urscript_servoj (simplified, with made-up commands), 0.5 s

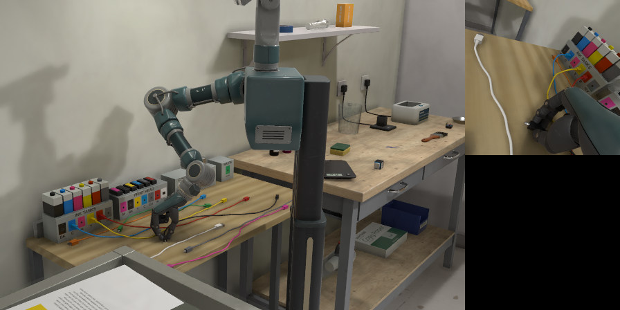R joints 78 11 -133 122 -164 82 -45, 352 59 15, 3 10 -99, 100 7 4, 4, tips 15 36 124, 25 55 126, 7 55 125, -10 40 63, -21 39 56. Torso joints 801. Base. Camera 157 1602 746, -1 -96 -29, -100 0 2
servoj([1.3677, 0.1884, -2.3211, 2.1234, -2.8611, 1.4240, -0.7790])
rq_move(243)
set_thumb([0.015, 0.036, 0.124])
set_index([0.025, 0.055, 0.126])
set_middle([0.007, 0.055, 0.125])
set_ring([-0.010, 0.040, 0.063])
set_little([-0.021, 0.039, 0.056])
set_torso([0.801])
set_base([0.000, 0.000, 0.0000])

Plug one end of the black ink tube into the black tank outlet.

servoj([1.3597, 0.2081, -2.1872, 2.1386, -2.7177, 1.5721, -0.7405])
rq_move(255)
set_thumb([0.017, 0.060, 0.115])
set_index([0.022, 0.044, 0.122])
set_middle([0.005, 0.045, 0.120])
set_ring([-0.010, 0.041, 0.057])
set_little([-0.021, 0.040, 0.053])
set_base([0.000, 0.000, -0.0001])
